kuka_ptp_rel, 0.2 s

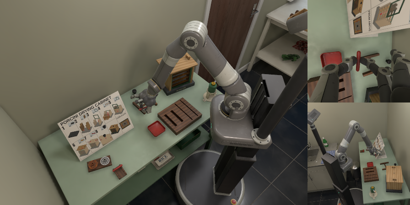R joints 13 36 0 124 24 -1 14, 576 -125 181, 34 -9 -94, 58 -76 29, 6, tips 0 -17 175, 30 98 175, 0 12 177, -30 95 177. Torso joints 981. Base. Camera 372 781 1357, 9 -63 -77, -99 -12 -1

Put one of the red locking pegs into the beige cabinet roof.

PTP_REL {A1 3.35, A2 -1.60, A3 -1.57, A4 -0.19, A5 -2.45, A6 2.09, A7 -2.27}
GRIP(0.0)
